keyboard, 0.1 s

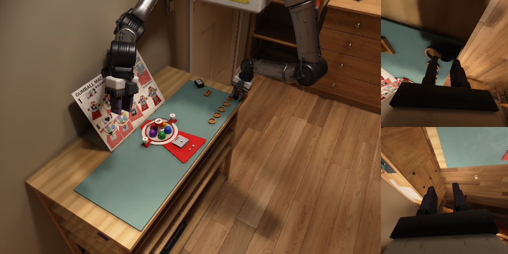R -219 620 733, -11 91 -39, 56 38 74, 35. L 244 956 1236, -29 95 -13, 84 19 -51, 30. Base. Camera 999, 0 69 72, 100 0 0

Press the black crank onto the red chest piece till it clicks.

L> a1 f2 x13
